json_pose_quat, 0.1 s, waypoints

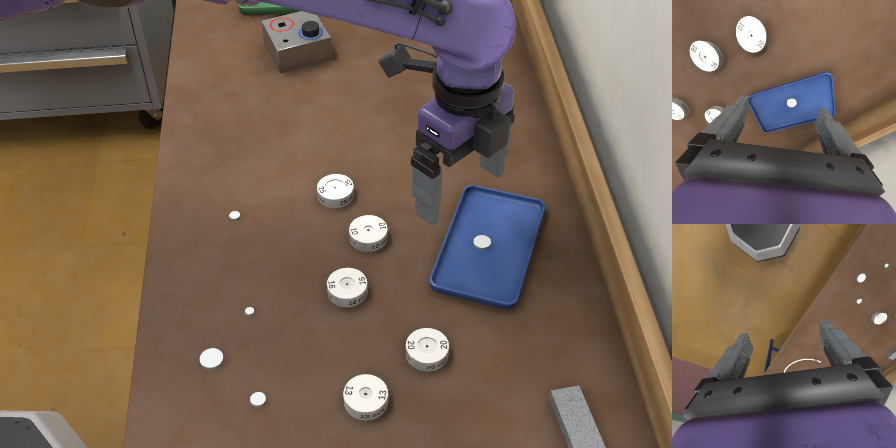R 418 72 284, 0 0 -100, 0 100 0, 94. L 478 630 98, 0 0 -100, 0 100 0, 94. Camera 947 69 808, -53 43 -73, 67 74 -5
{"right": {"position": [0.418, 0.072, 0.284], "rotation": [0.000, 0.000, -1.000, 0.000], "gripper": 0.094}, "left": {"position": [0.478, 0.630, 0.098], "rotation": [0.000, 0.000, -1.000, 0.001], "gripper": 0.094}}

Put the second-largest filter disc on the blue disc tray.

{"done": true}
